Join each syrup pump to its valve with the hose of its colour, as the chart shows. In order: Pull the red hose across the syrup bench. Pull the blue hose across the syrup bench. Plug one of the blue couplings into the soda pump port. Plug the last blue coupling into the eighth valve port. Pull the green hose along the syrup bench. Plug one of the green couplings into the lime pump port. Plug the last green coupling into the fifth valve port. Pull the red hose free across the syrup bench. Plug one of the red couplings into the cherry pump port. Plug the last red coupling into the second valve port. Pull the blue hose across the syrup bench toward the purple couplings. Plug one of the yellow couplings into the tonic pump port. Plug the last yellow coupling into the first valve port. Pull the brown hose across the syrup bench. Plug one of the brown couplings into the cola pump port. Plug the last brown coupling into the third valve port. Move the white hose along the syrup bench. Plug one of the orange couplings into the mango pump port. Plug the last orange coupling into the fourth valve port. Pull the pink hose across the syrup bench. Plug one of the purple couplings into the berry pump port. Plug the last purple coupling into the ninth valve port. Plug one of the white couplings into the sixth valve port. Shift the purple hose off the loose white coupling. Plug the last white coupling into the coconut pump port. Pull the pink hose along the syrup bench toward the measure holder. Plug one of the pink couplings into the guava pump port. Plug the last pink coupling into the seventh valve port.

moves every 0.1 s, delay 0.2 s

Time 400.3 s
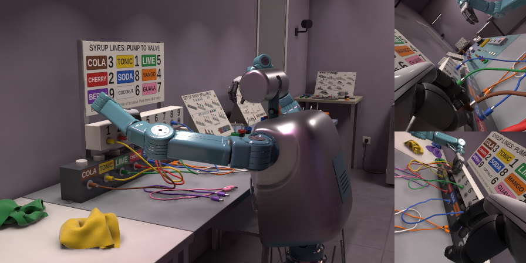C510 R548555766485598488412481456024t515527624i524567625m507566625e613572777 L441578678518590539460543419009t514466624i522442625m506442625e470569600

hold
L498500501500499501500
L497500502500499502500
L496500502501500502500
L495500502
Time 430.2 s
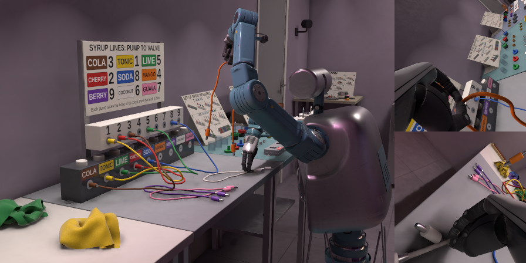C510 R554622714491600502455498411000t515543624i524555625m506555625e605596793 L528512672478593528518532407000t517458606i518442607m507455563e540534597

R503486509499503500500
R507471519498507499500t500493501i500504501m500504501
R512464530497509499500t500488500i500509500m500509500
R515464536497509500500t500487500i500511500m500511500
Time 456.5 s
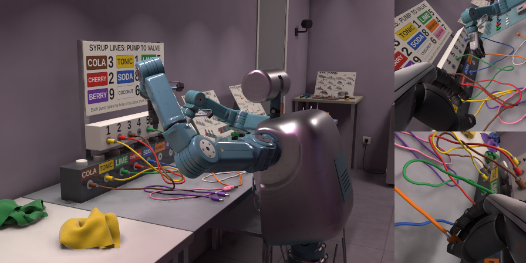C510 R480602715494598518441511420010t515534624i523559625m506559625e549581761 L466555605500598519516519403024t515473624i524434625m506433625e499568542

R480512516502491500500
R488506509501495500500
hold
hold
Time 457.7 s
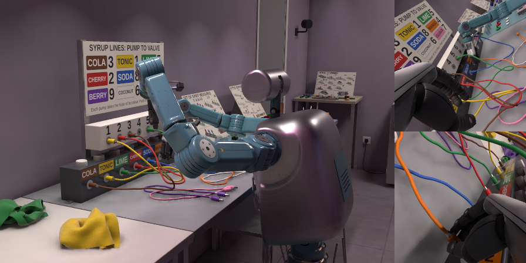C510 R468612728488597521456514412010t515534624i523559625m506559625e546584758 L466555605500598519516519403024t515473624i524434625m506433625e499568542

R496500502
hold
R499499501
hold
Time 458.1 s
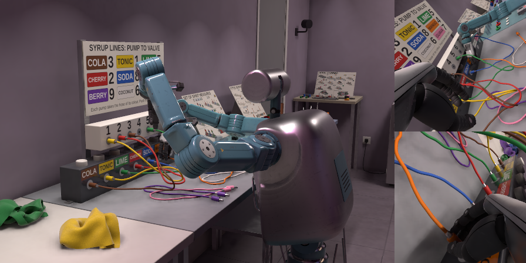C510 R467612729488597521456514412010t514534624i523559625m506559625e545583757 L466555605500598519516519403024t515473624i524434625m506433625e499568542

hold
R499499501501500503500
R498497501503500506500
R497497502503500506500
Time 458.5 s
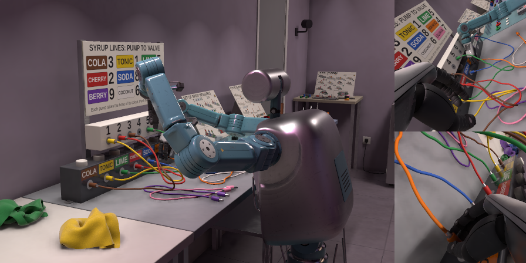C510 R466612729488597521456514411010t515534624i523559625m506559625e546583757 L466555605500598519516519403024t515473624i524434625m506433625e499568542

R496498503502500505500
R495500505
R494500505
R494500505501500501500
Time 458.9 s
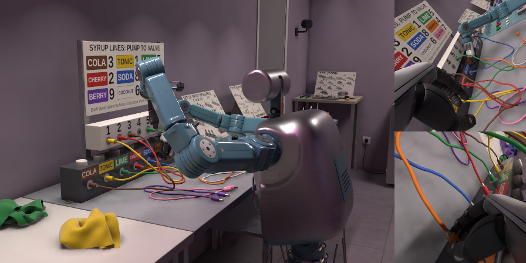C510 R465611729481595524455514412010t515534624i523559625m506559625e547584758 L466555605500598519516519403024t515473624i524434625m506433625e499568542

R494500506
hold
hold
Rt499525489m499487493
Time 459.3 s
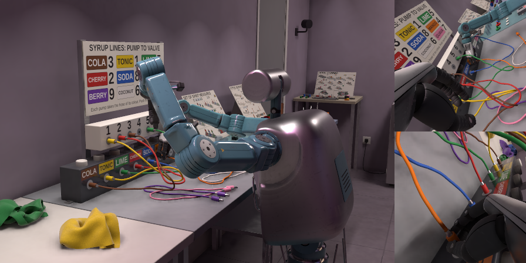C510 R464612730481595525456514412009t517535624i524559625m506559625e546584758 L466555605500598519516519403024t515473624i524434625m506433625e500568542

hold
hold
R496501506501501502500
R496501507502500503500
R495502508t497525490
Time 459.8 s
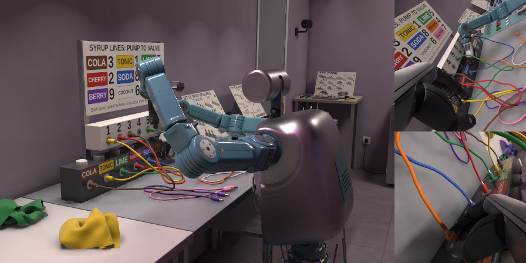C510 R464612730480595525455514412009t517535624i524559626m506558625e546584758 L466555605500598519516519403024t515473624i524434625m506433625e500568542

R494502509
R494502509t501526489m499487494
hold
hold
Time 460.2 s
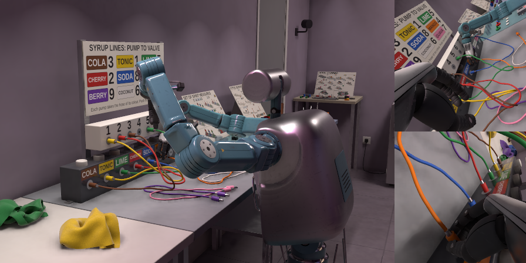C510 R463612731478594525456514411009t517535624i524559626m507559624e546584758 L466555604500598519516519403024t515473624i524434625m506433625e500568542

R498501505t500514495i499492497m499493497
R499500503t499500500i500499500m500499500
R500500501t500499500i500501500m500501500
R502498499t500498500i499501500m500501500
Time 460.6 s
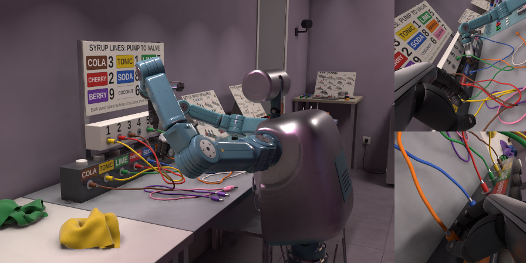C510 R463612731478594526456514411011t517534624i524560626m507560625e547584758 L466555605500598519516519403024t515473624i524434625m506433625e499568542

R506490498t500498500i499502500m500502500e503493504
R510480495500501500500t500498500i500502500m500502500e505488506
R518474492499504499500t499495500i500505499m500505500
R527473491498507498500i500504499
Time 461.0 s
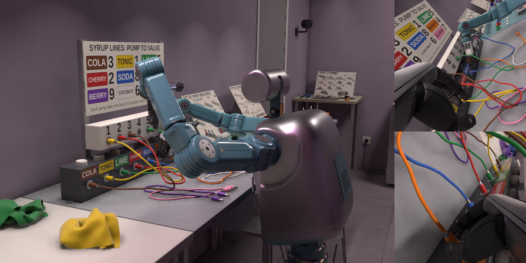C510 R466607730478594526455514412016t517532624i523563626m507562625e548581760 L466555605500598519516519403024t515473624i524434625m506433625e499568542

R537474494497511498500
R544478498496515498500t499498500
R547482503495517498500
R548486509495518497500
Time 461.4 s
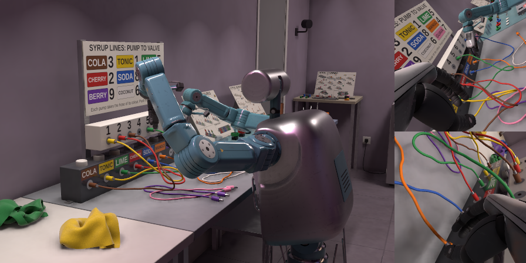C510 R481596727484595526442512420024t516528624i523567625m507566625e556578767 L466555605500598519516519403024t515473624i524434625m506433625e499568542

R547490514495518497500
R546493519495518497500
R546497523494518498500e547499519
R545500526494517498500e552499517
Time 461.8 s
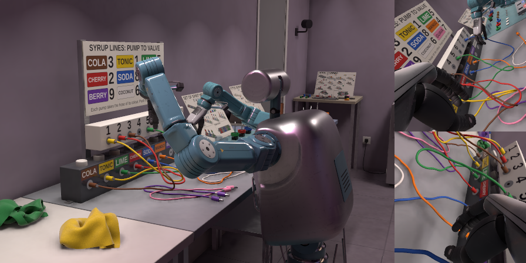C510 R501592733493597522423509437025t516527624i523567625m507566625e571577776 L466555605500598520516519403024t515473624i524434625m506433625e499568542

R545502529495517499500
R543505531495517499500
R542506532495517499500
R540507532495516499500
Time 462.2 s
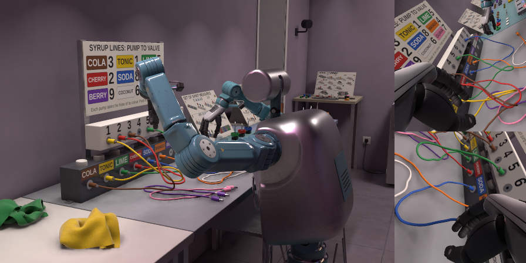C510 R520592745498599515409505458025t516527624i523567625m507566625e595578782 L466555605500598519516519403024t515473624i524434625m506433625e500568542

R536508530496514500500
R530507525497512500500
R517504515
R505501506499502499500
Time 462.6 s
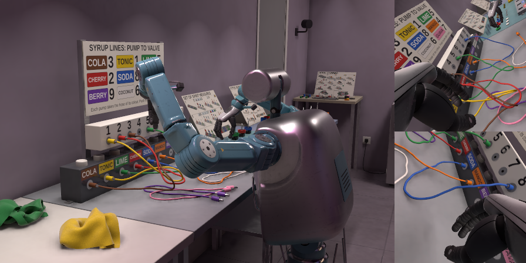C510 R536596757501600509403503478025t516527624i523567625m507566625e620577780 L466555605500598519516519403024t515473624i524434625m506433625e500568542

hold
R500500500500500500500
hold
hold
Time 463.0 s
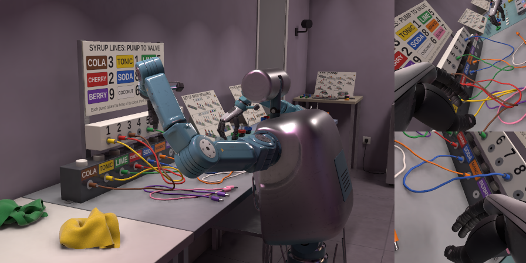C510 R537596758502600508402503480025t516527624i523567625m507566625e622577780 L466555605500598519516519403024t515473624i524434625m506433625e500568542

hold
B500507500
B500520500
B500535500
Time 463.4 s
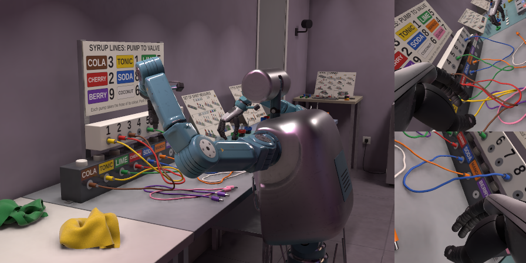C510 R537596758501600508402503480025t516527624i523567625m507566625e622577779 L466555604500598519516519403024t515473624i524434625m506433625e499568541

B500547499
R499500498 B500554499
B500558499
B500558499
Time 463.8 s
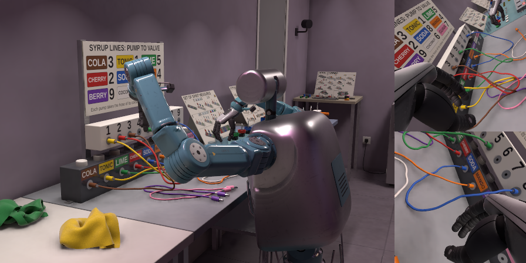C510 R528596741501600508402503480025t516527624i523567625m507566625e613577762 L457555587500598519516519403024t515473624i524434625m506433625e490568524

B501554499
B501545500
B500534500
B500521500
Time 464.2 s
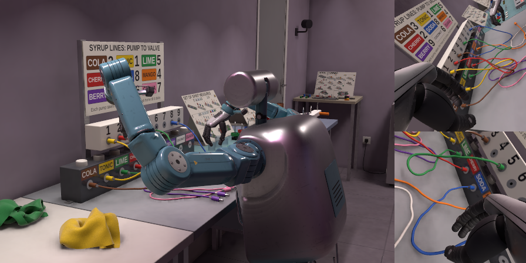C510 R517596719501600509402503480025t516527624i523567625m507566625e603577741 L446555566500598520516519403024t515473624i524434625m506433625e479568503

hold
hold
hold
hold
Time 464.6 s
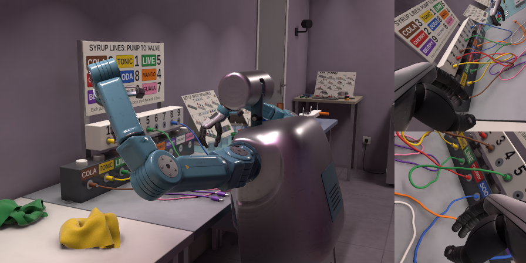C510 R515596715501600508402503480025t516527624i523567625m507566625e600577736 L443555561500598519516519403024t515473624i524434625m506433625e477568498

hold
hold
R502501502500501500500
R511503510499504500500
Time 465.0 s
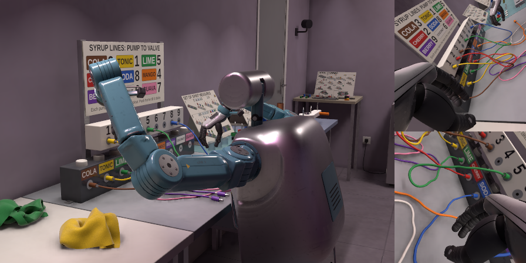C510 R515596715501600508402503480025t516527624i523567625m507566625e600577736 L444555562500598519516519403024t515473624i524434625m506433625e477568499

R522506519497508501500
R530509527496512501500
R534511531496514501500
R536512532497515501500
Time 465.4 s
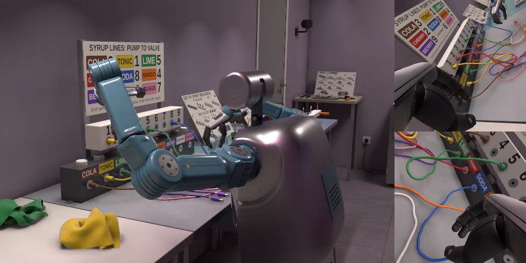C510 R523598722501600505400502491025t516527624i523567625m507566625e614573731 L444555561500598519516519403024t515473624i524434625m506433625e477568499

R536512531497515502500e540489469
R533512528496513502500
R528512524497512502500
R522513518497512501500
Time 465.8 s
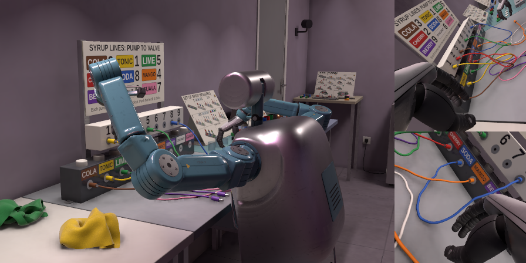C510 R538604735499600499401499512025t516527624i523567625m507566625e631568718 L444555561500598519516519403024t515473624i524434625m506433625e477568498

R516512512498510501500
R508508506499506500500
hold
R500500500500500500500
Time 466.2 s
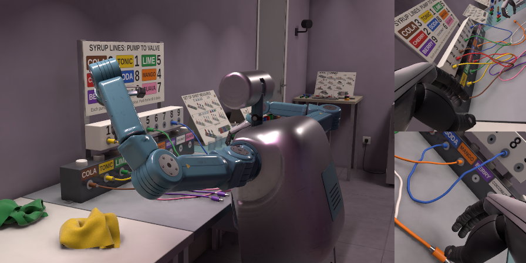C510 R545608740497600496403498525025t516527624i523567625m507566625e637567712 L444555561500598519516519403024t515473624i524434625m506433625e477568498

hold
hold
R500516500504499499500
R500531500508498498500
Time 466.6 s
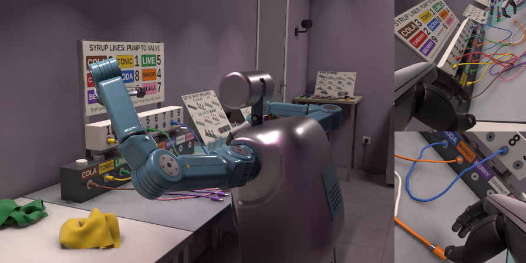C510 R545608740497600496403498525025t516527624i523567625m507566625e637567712 L444555561500598519516519403024t515473624i524434625m506433625e477568499

R501533499506499498500
R501526499503500499500
R501518500
R500511500
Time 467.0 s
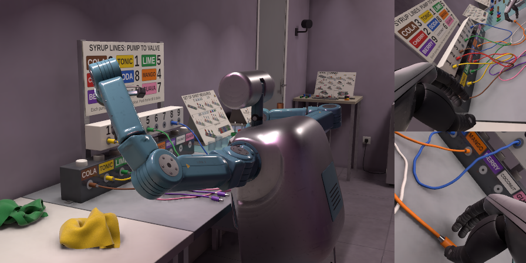C510 R545621740499600504403498524025t516527624i523567625m507566625e637565711 L444555561500598519516519403024t515473624i524434625m506433625e477568499

R500505500
R500502500
hold
hold
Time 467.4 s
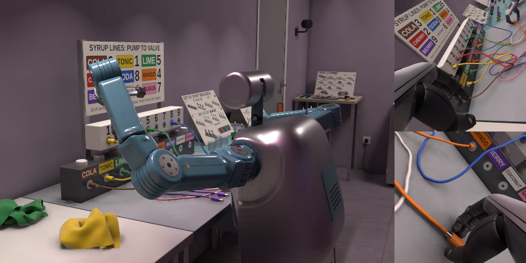C510 R545624740499600504403498524024t515527624i523567625m507566625e637565712 L444555561500598519516519403024t515473624i524434625m506433625e477568499

Rt500504500i500496500m500495500
hold
Rt500504500i500496500m500495500
Rt500504500i500496500m500495500
Rt500504500i500496500m500495500
Rt500504500i500496500m500495500
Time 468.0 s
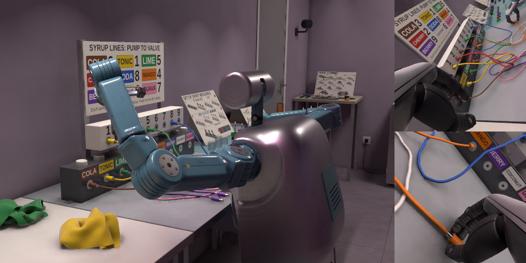C510 R545623740500600504403499524016t515530624i523562625m507560625e637565712 L444555561500598519516519403024t515473624i524434625m506433625e477568499

Rt499500500i500495500m499500500
Rt500502500i500499500m500499500
Rt501512496i499496498m499494497
Rt502523492i498492496m499489495
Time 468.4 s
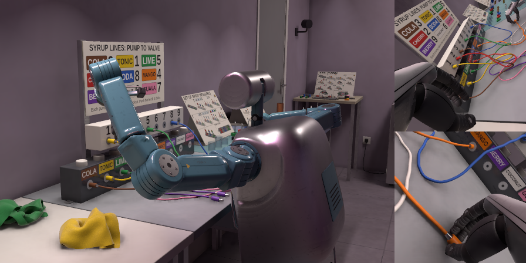C510 R545623740500600504403499524014t515530625i524559626m506558626e637565712 L444555561500598519516519403024t515473624i524434625m506433625e477568498

Rt503530488i498487495m499486493
hold
Ri498487495
Rt502527489
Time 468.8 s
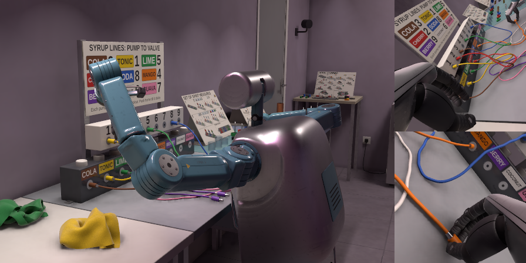C510 R545624740500600504403499524010t516533624i524558625m507557625e637565712 L444555561500598519516519403024t515473624i524434625m506433625e477568499

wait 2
Rt501514496i499494498m499493497
Rt501500500i501500500m500499500
Rt500499500i500501500m500501500
Rt500498500i500501500m500502500
Rt500498500i499502500
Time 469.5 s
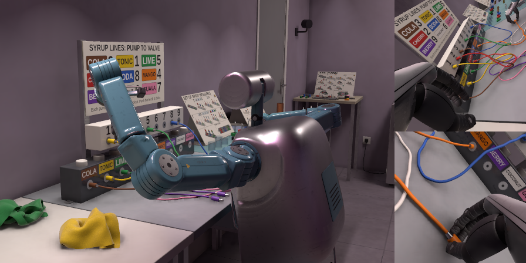C510 R545623741499600504403498524012t516532624i524560625m507558626e637565712 L444555561500598519516519403024t515473624i524434625m506433625e477568499

Rt500497500i500502500m500502500
Rt499495500i500505500m500507499
Rt499494500
Rm500504500
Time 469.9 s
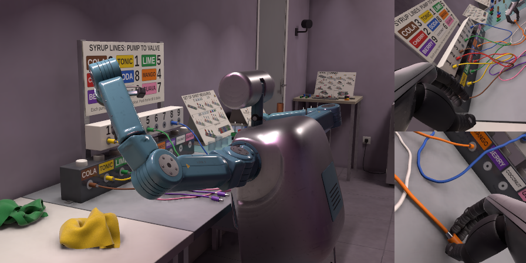C510 R545624740499600504403498524016t516530624i524562625m507560626e637565712 L444555561500598519516519403024t515473624i524434625m506433625e477568499

Rt499495500i500502500
Rt499497501i500502500
Rt500500501i500501500
R500501501t500504500i500498500m499498499
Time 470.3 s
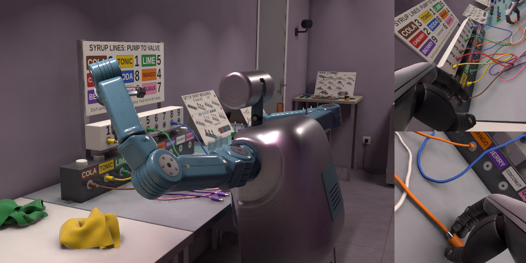C510 R545623740499600504403498524026t515525624i524566625m507566625e637565712 L444555561500598519516519403024t515473624i524434625m506433625e477568499

R501501503t501511498i499494499m499495498
Rt500502500i500499500m500501500
Ri500502500m500502501
Rt499496501
Rt499496501
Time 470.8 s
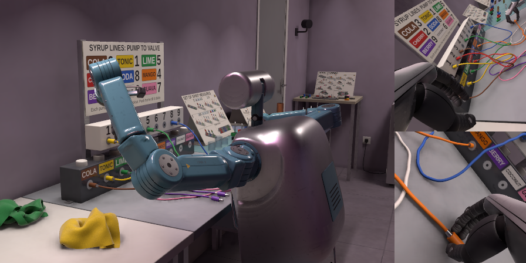C510 R545624741499600504403499524017t516531624i524563625m506564625e637565712 L444555561500598519516519403024t515473624i524434625m506433625e477568499

Rt500496501
Rt500503500i500496500m500495500
Rt500504500
Ri500496500m500495500
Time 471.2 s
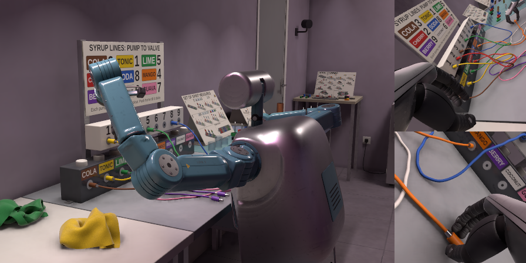C510 R545623741499600504403498524020t515530624i524565625m506565625e637565712 L444555561500598519516519403024t515473624i524434625m506433625e477568499

Rt500504500i500496500m500495500
Rt500505500i500496500m500495500
Rt500501500i500499500m500499500
Rt501512496i499496498m500496497
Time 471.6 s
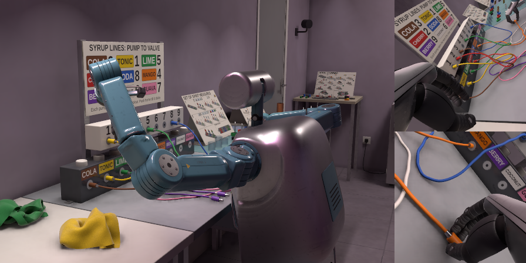C510 R545623741500600504403499524013t515532625i524561626m506559626e637565712 L444555561500598519516519403024t515473624i524434625m506433625e477568499

Rt502522491i498491496m499491494
Rt503529487i498487495m499487493
Rt503527489
hold
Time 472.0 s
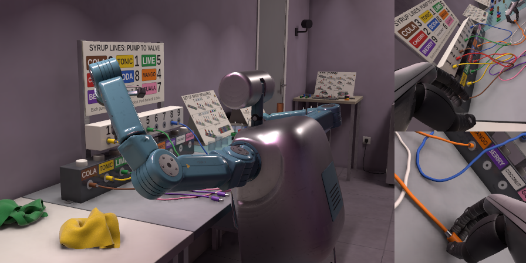C510 R545624741500600504403499524010t515534624i524560625m506559625e637565712 L444555561500598519516519403024t515473624i524434625m506433625e477568499

hold
hold
R498484499500496501500e502505499
R495468497501492502500e502507500
R489460491501487504500
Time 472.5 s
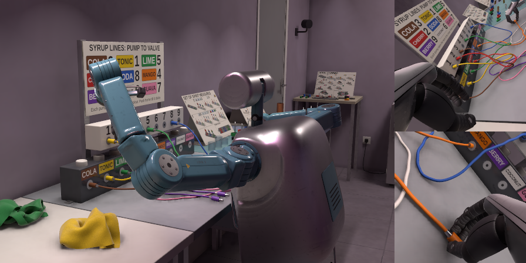C510 R545623741500600504403499523010t515534624i524560625m506559625e637566711 L444555561500598519516519403024t515473624i524434625m506433625e477568499

R482460486501484505500
R474462482500482506500
R469465480500482505500
R466466478500482505500
